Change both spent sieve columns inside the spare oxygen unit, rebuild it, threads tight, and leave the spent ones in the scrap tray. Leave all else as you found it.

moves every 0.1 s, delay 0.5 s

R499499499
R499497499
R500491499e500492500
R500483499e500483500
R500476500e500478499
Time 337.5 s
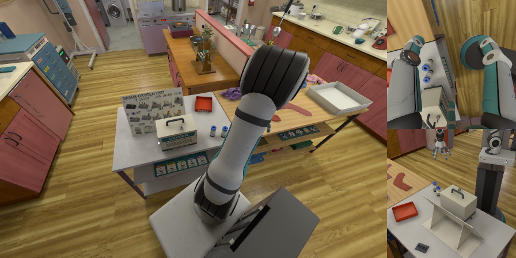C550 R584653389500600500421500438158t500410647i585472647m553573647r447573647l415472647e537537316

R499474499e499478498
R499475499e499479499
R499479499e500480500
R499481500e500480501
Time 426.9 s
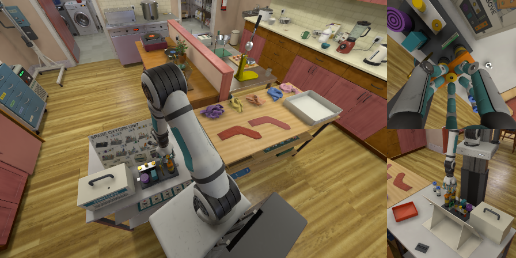C550 R456710368500600500597500523032t500476646i523493646m514520646r486519646l478492646e481554335

Rt500504500i495502500r500499500l501500500
Rt500499500i500500499m497496500
R501500499500499500500t500504498i493502496m497495497r505493496l508502496
R501500499500484500500t500510495i486504492m493489493r510487492l516505492
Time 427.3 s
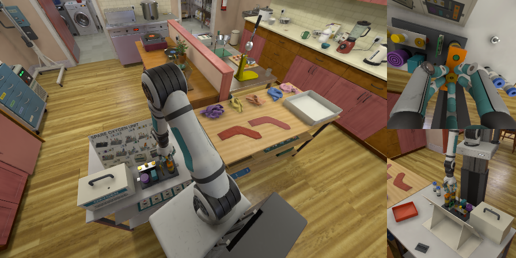C550 R456711368500600500595500470027t500479646i520493647m513518646r488517647l480493647e481555335

R501500500500463500500t500512493i483505490m491487490r511485490l518506490
R501499500500451500500t500511494m491488491r510486491
R501499500500448500500t500512493i481505489m490486490r510485489l518507489
R501499500500447500500t500514492i478506487m488484488r512482487l521508487
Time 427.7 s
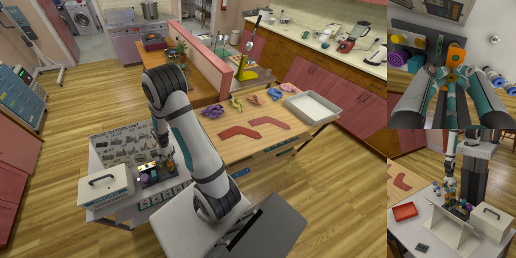C550 R456710368500600500595500470023t500481647i518494648m511515647r488516647l481494647e481554335

R501499500500447500500t500515492i477506486m488483487r513481486l522509486
R501499500500448501500
R501499500500448500500i478505487
R501499500500447500500
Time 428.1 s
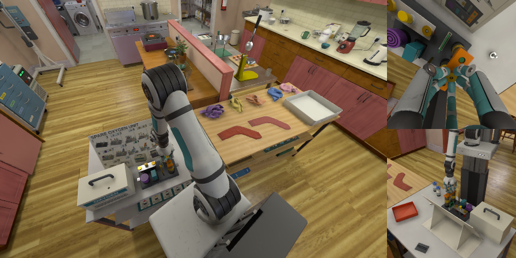C550 R456711368501600500599499516019t500482646i517495646m510514646r490515646l483494647e480555335

R501499500500447500500
R502499500500448500500
R501499499500448500500
R501499499500447500500i477504486r512481487
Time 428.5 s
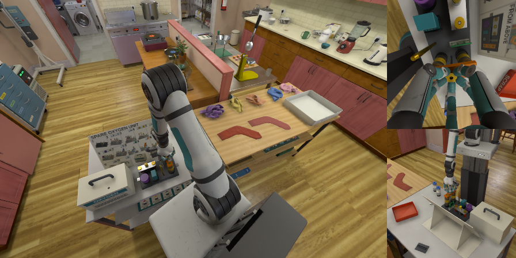C550 R456711368500600500558500582019t500482646i517496646m510514646r490514646l483494646e481555335

R502499500500447500500
R502499500500448500500
R501499500500448500500
R501499500500447500500
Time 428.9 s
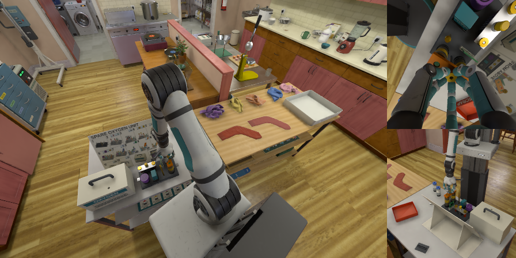C550 R456711368500600500482500598019t500482646i517495646m510514646r490514646l483494646e481555335

R502499500500447500500
R502499500500448500500
R501499500500448500500
R501499500500447500500
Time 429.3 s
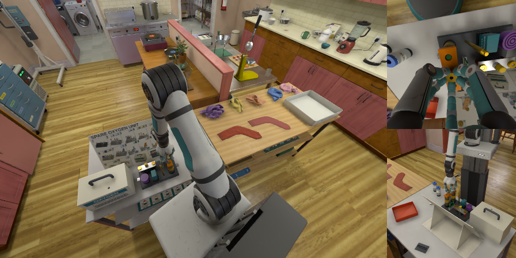C550 R456711368500600500417500556019t500482646i517495646m510514646r490514646l483494646e481554335

R502499500500447500500t500515491i477504486l521510486
R501499500500448500500
R501499500500448500500
R501499500500447500500
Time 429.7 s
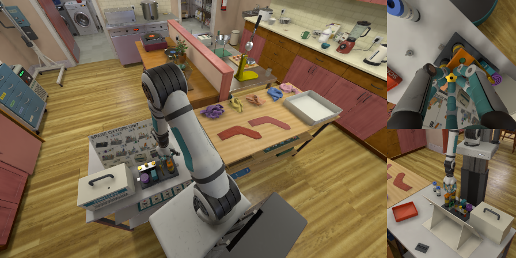C550 R456711368500600500402500480019t500482646i517495646m510514646r490514646l483494646e481554335

R501499500500447500500
R501499500500448500500
R501498500500458500500
R501496500500478500500
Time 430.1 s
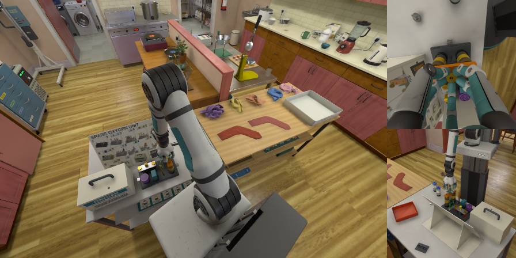C550 R456711368500600500446500416019t500482646i517495646m510514646r490515646l483495646e481554335

R501495500i477503486r511480486
hold
hold
R501498500
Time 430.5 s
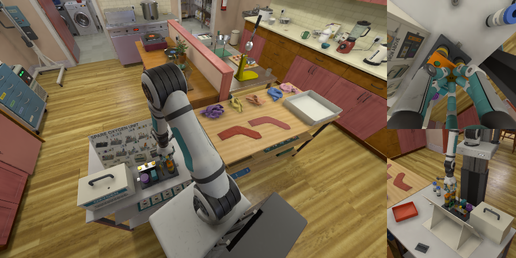C550 R456710368500600500522500402019t500482646i517495646m510514646r490515646l483495646e480555335

R501499500t500511494i483504490m491487491r508484490l517507490
R501499500t500504498i494502497m497495497r503494497l506502497
R501499500500501500500t500499500i501500500m500501500r500501500l499500500
R501499500500502500500
Rt500499500m500500499r499500500
